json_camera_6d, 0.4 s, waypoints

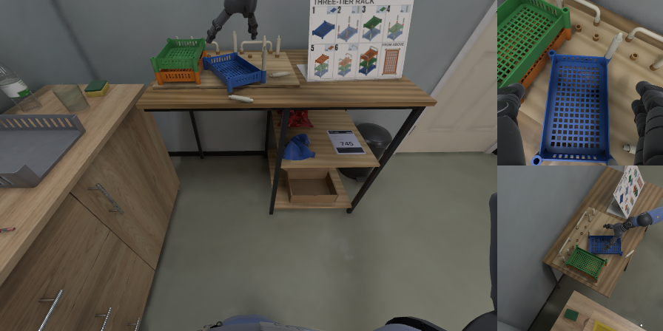R -63 -499 770, -29 19 94, 87 -36 34, 152, tips 0 -92 176, 15 91 178, -15 91 178. Base. Camera 380, 0 -69 -72
{"arm": {"position": [-0.063, -0.499, 0.770], "rotation": [-0.398, -0.915, 0.065, 0.871, -0.355, 0.338], "gripper": 0.152, "thumb": [0.000, -0.092, 0.176], "index": [0.015, 0.091, 0.178], "middle": [-0.015, 0.091, 0.178]}, "base": [0.000, 0.000, 0.000]}

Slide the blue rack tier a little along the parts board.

{"arm": {"position": [-0.064, -0.441, 0.831], "rotation": [-0.404, -0.913, 0.064, 0.867, -0.360, 0.344], "gripper": 0.152, "thumb": [0.000, -0.092, 0.176], "index": [0.015, 0.091, 0.178], "middle": [-0.015, 0.091, 0.178]}, "base": [0.000, 0.000, 0.000]}
